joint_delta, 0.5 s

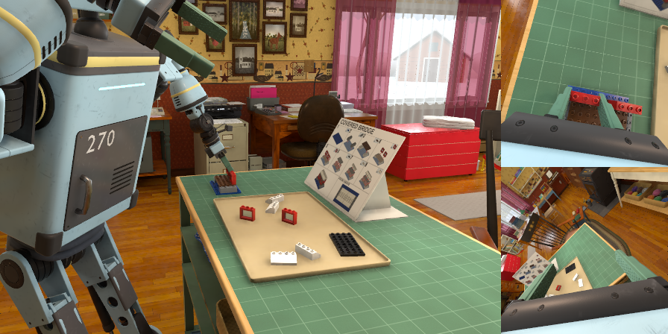R joints 91 59 -27 125 81 -87 -122, 457 -254 511, 74 40 -54, 20 -90 -39, 110. L joints 58 122 -110 112 -38 -8 -34, 122 680 71, 42 27 -86, 53 -85 0, 47. Torso joints 480. Base. Camera 692 -797 501, -30 92 -26, 95 31 0

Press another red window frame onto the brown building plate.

L503490491496499492501490 B500500500
